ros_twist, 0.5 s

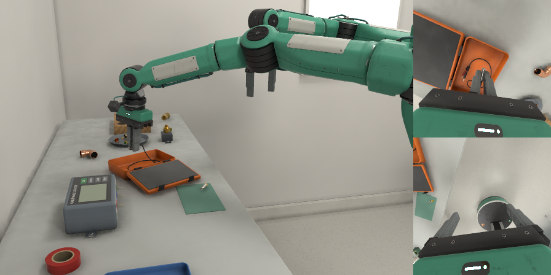R 571 103 236, 0 0 -100, 0 -100 0, 110. L 812 424 80, 8 2 -100, 100 4 8, 8. Camera -86 1134 441, 62 -73 -28, -76 -65 0

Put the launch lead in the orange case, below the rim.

right_twist: {linear: {x: 0.000, y: 0.000, z: 0.000}, angular: {x: 0.00, y: 0.00, z: 0.00}}
right_gripper: {position: 0.110}
left_twist: {linear: {x: 0.007, y: 0.003, z: -0.006}, angular: {x: 0.01, y: 0.00, z: -0.07}}
left_gripper: {position: 0.000}
